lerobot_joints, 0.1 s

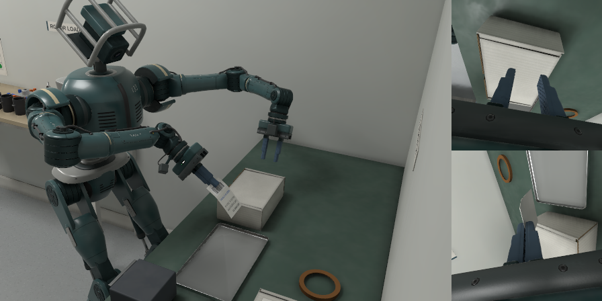R joints 98 24 -101 113 37 -70 -1, 535 2 966, 79 22 -57, -56 -14 -82, 0. L joints 95 57 -91 82 109 -80 -51, 535 295 945, 9 -35 -93, 97 26 -1, 34. Torso joints 327. Base. Camera 1232 -808 1592, -57 70 -44, 77 64 3
{"right_j1.pos": 97.7, "right_j2.pos": 24.1, "right_j3.pos": -101.4, "right_j4.pos": 112.8, "right_j5.pos": 37.2, "right_j6.pos": -69.6, "right_j7.pos": -1.0, "right_grip.pos": 0, "left_j1.pos": 95.3, "left_j2.pos": 56.6, "left_j3.pos": -91.2, "left_j4.pos": 81.5, "left_j5.pos": 109.1, "left_j6.pos": -80.2, "left_j7.pos": -51.0, "left_grip.pos": 31, "t1.pos": 326.9, "forward.pos": 0.0, "left.pos": 0.0, "turn_left.pos": 0.0}

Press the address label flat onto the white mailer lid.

{"right_j1.pos": 97.2, "right_j2.pos": 14.7, "right_j3.pos": -100.2, "right_j4.pos": 106.5, "right_j5.pos": 38.2, "right_j6.pos": -72.3, "right_j7.pos": 0.6, "right_grip.pos": 0, "left_j1.pos": 94.9, "left_j2.pos": 55.2, "left_j3.pos": -91.1, "left_j4.pos": 81.5, "left_j5.pos": 108.6, "left_j6.pos": -79.3, "left_j7.pos": -49.0, "left_grip.pos": 31, "t1.pos": 326.4, "forward.pos": 0.0, "left.pos": 0.0, "turn_left.pos": 0.0}
